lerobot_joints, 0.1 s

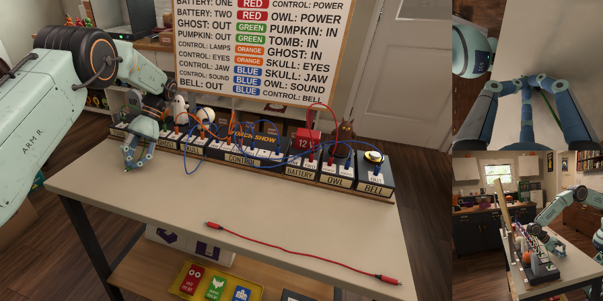R joints -9 51 63 12 96 18, 438 131 18, -67 12 -73, 71 -16 -68, 3, tips 0 -7 143, 10 3 144, -10 4 144. Torso joints 200. Base. Camera -40 -362 491, 77 30 -56, 36 -93 0
{"j1.pos": -8.9, "j2.pos": 51.4, "j3.pos": 63.3, "j4.pos": 11.9, "j5.pos": 96.1, "j6.pos": 18.1, "grip.pos": 2, "thumb_x.pos": 0.0, "thumb_y.pos": -7.3, "thumb_z.pos": 143.0, "index_x.pos": 10.0, "index_y.pos": 2.6, "index_z.pos": 144.3, "middle_x.pos": -10.2, "middle_y.pos": 3.6, "middle_z.pos": 144.2, "t1.pos": 200.1, "forward.pos": 0.0, "left.pos": 0.0, "turn_left.pos": 0.0}

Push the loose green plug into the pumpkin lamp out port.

{"j1.pos": -8.9, "j2.pos": 51.4, "j3.pos": 63.4, "j4.pos": 11.9, "j5.pos": 96.1, "j6.pos": 18.1, "grip.pos": 0, "thumb_x.pos": 0.0, "thumb_y.pos": -6.3, "thumb_z.pos": 142.5, "index_x.pos": 1.0, "index_y.pos": 0.6, "index_z.pos": 140.2, "middle_x.pos": -2.2, "middle_y.pos": 1.1, "middle_z.pos": 140.2, "t1.pos": 200.0, "forward.pos": 0.0, "left.pos": 0.0, "turn_left.pos": 0.0}
